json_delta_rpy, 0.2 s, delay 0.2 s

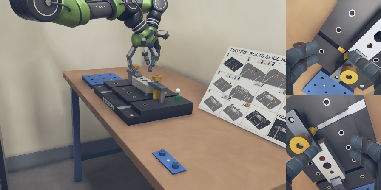R 481 -55 177, 0 0 -100, -96 26 0, 48, tips 0 -33 145, 12 32 147, -12 32 147. L 588 98 178, 13 9 -99, -78 -61 -16, 44, tips 0 31 145, 12 -30 147, -12 -30 147. Base. Camera 105 -975 413, 37 87 -33, 93 -37 5

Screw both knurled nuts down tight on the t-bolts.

{"right": {"position": {"x": -1.1, "y": -0.5, "z": 0.5}, "grip": 0.39}, "left": {"position": {"x": -1.1, "y": -0.5, "z": 0.7}}, "base": {"forward": -19.3, "left": -10.6, "turn_left": 2.0}}
